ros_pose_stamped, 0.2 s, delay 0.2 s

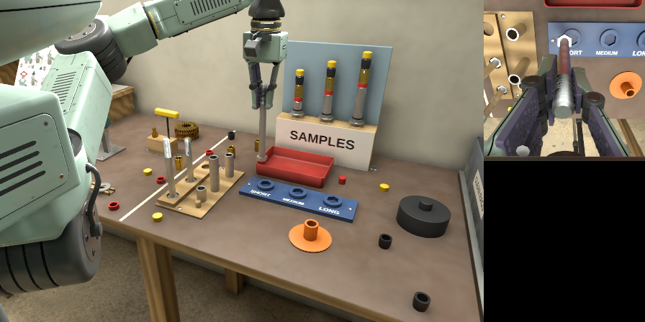R 766 -38 995, 0 1 -100, 1 -100 -1, 14. Base. Camera 66 -329 1236, 79 39 -47, 44 -90 -1
pose: {position: {x: 0.7656, y: -0.0379, z: 0.9949}, orientation: {x: -1.000, y: -0.007, z: 0.002, w: 0.003}}
gripper: {position: 0.0137}
base: {forward: 0.0000, left: 0.0000, turn_left: 0.000}

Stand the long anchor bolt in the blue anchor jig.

pose: {position: {x: 0.7618, y: -0.1387, z: 0.9880}, orientation: {x: -1.000, y: -0.007, z: 0.001, w: 0.000}}
gripper: {position: 0.0002}
base: {forward: -0.0001, left: 0.0000, turn_left: 0.000}
